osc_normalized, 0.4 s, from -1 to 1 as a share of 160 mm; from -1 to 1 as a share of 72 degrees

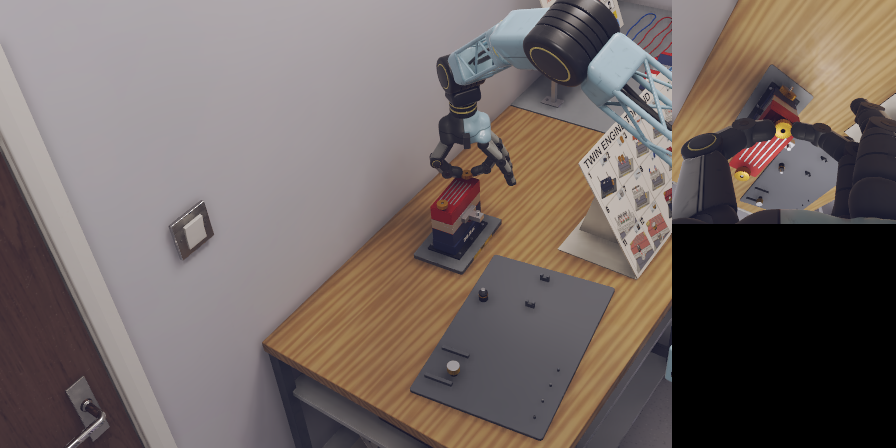R 810 -95 158, 0 0 -100, -75 -66 0, 17, tips 0 -22 157, 30 95 176, 0 18 160, -30 96 176. Camera -175 1180 1424, 58 -50 -65, -73 -66 -14

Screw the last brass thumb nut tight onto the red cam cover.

[-0.002, 0.001, 0.000, -0.002, -0.004, -0.555, 0.96, 0.000, 0.000, 0.000, 0.000, 0.000, 0.000, 0.000, 0.000, 0.000, 0.000, 0.000, 0.000]
